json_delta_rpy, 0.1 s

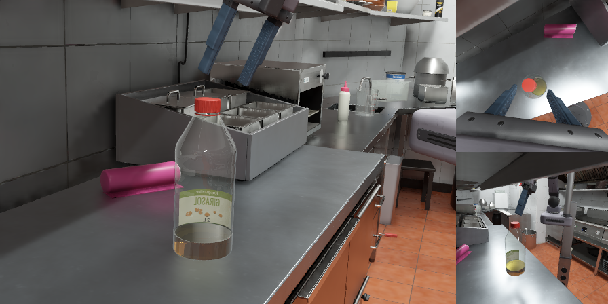R 191 534 335, 24 31 -92, 24 -94 -25, 80. Camera -721 914 414, 90 -38 -22, -38 -92 4

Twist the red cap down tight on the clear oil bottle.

{"arm": {"position": {"x": -4.9, "y": -8.1, "z": 4.6}, "rotation": {"roll": 3.3, "pitch": -0.7, "yaw": 0.4}}}
